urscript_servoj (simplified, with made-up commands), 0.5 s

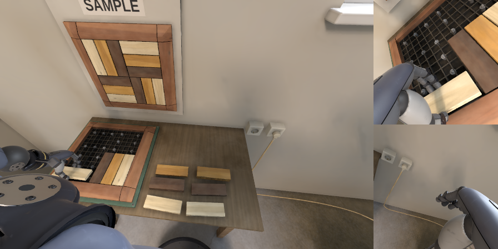R joints 102 95 -69 134 -91 86 -141, 381 -360 386, 0 0 -100, 100 0 0, 96, tips 15 -12 123, 21 106 124, 4 106 125, -13 107 122, -28 104 102. L joints 43 118 -104 111 63 -5 36, 192 583 64, -18 -6 -98, -93 -31 19, 41, tips 13 -19 124, 23 -74 125, 6 -75 125, -10 -43 56, -22 -42 51. Torso joints 763. Base. Head 24 47. Camera 123 32 654, 62 28 -73, 41 -91 0
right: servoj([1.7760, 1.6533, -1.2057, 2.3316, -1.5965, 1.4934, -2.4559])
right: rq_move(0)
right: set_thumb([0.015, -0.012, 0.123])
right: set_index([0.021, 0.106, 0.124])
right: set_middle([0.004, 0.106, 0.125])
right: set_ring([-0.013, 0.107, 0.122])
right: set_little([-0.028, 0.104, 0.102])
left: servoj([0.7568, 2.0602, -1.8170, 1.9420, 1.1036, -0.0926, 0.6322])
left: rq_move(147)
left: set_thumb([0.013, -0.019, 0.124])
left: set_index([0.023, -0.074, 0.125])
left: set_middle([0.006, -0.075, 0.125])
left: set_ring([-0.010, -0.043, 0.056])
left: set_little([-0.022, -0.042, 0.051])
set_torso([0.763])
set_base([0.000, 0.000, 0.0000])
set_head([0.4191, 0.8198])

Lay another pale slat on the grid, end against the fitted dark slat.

right: servoj([1.7760, 1.6543, -1.2058, 2.3316, -1.5962, 1.4928, -2.4568])
left: servoj([0.8641, 2.0268, -1.9176, 1.9066, 1.0615, -0.0988, 0.6616])
left: rq_move(185)
left: set_thumb([0.016, -0.041, 0.119])
left: set_index([0.022, -0.062, 0.123])
left: set_middle([0.006, -0.064, 0.122])
left: set_little([-0.021, -0.042, 0.051])
set_base([0.000, 0.000, 0.0001])
